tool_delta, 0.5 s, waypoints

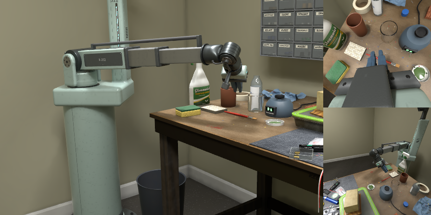R 304 301 1584, 26 72 64, 93 0 -38, 10. Camera 421, -1 23 97, 100 4 0

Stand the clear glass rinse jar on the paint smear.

R543553552512490486567
